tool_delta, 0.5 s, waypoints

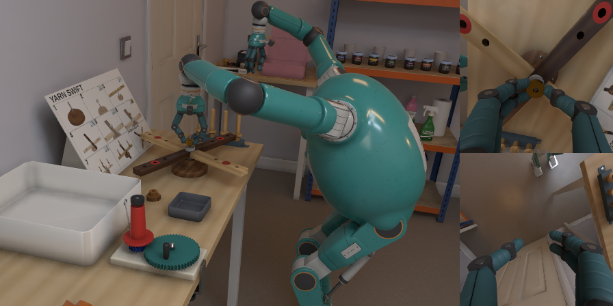R 127 380 1877, -1 100 0, -63 -1 -78, 42, tips 0 -30 145, 12 29 147, -12 29 147. L -99 509 1340, 0 100 -1, -100 0 1, 19, tips 0 19 145, 12 -18 146, -12 -17 145. Base. Camera 617, 2 38 93, 100 -6 0

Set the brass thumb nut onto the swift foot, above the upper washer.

R500500500500500500501t500500500i500500500m500500500 L496499500500500628485t500477489i500517493m500515494 B500500500
